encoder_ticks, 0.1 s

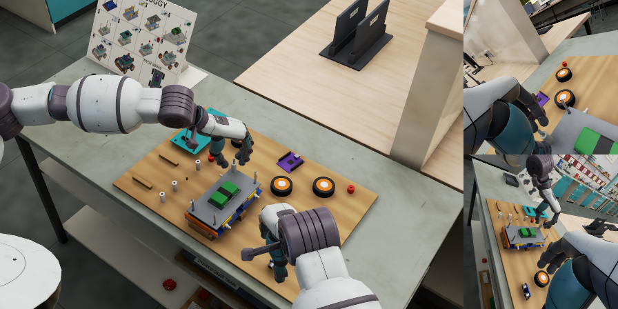R joints 146 72 -79 122 103 -73 9, 633 -250 989, 0 0 -100, 71 70 0, 85, tips 21 6 153, 34 110 155, 9 111 155. L joints 141 40 -93 98 77 -56 34, 869 43 877, 6 -6 -100, -86 50 -8, 24, tips 21 -36 153, 34 -80 154, 9 -80 154. Torso joints 195. Base. Camera 111 -545 1905, 54 42 -72, 61 -79 0
3712,2871,1154,3435,3220,1219,2147,85,21,6,153,34,110,155,9,111,155,3648,2500,992,3164,2927,1414,2440,24,21,-36,153,34,-80,154,9,-80,154,195,0,0,2048

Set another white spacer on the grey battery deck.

3709,2871,1152,3437,3218,1222,2147,84,22,6,153,34,111,154,9,111,154,3666,2517,998,3174,2964,1400,2405,25,21,-35,153,34,-81,154,9,-81,154,197,0,0,2048
